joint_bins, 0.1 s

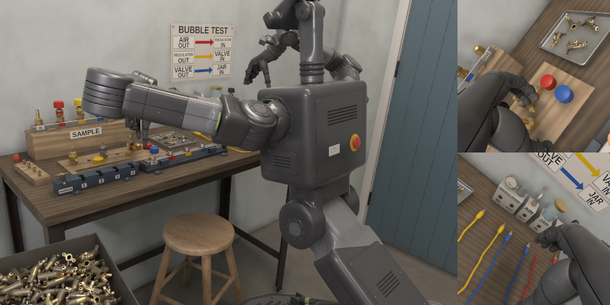R joints 119 58 -71 121 -97 98 -119, 453 -222 234, 0 0 -100, 100 0 0, 96, tips 15 -12 123, 21 106 124, 4 106 125, -13 107 122, -28 104 102. L joints 128 61 -117 113 81 -50 34, 530 235 76, 0 0 -100, -92 39 0, 60, tips 15 -8 124, 24 -82 125, 6 -85 126, -10 -40 66, -21 -39 60. Torso joints 168. Base. Camera -509 857 479, 67 -66 -35, -69 -73 6

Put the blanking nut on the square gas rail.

128 128 128 128 128 128 128 255 128 128 128 128 128 128 128 128 128 128 128 128 128 128 128 122 118 131 113 132 131 123 105 128 128 128 128 131 128 128 131 128 128 128 128 128 128 128 128 128 128 128
